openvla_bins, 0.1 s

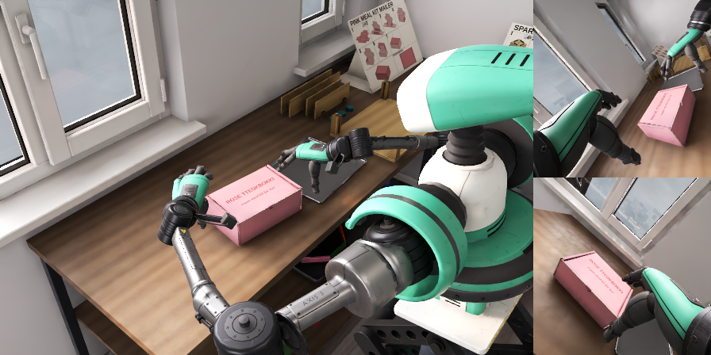R 85 1 1395, -25 67 70, -81 -54 23, 96, tips 15 -12 123, 21 104 125, 4 106 125, -13 107 122, -27 103 103. L -143 53 1219, 6 31 95, -7 95 -31, 96, tips 15 12 123, 21 -106 124, 4 -106 125, -12 -107 122, -29 -105 102. Base. Camera 998, -1 -80 -60

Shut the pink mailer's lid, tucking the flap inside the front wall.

142 116 130 129 124 127 255 128 128 128 128 128 128 128 128 128 128 128 128 128 128 128 128 128 128 128 128 128 255 128 128 128 128 128 128 128 128 128 128 128 128 128 128 128 128 128 128
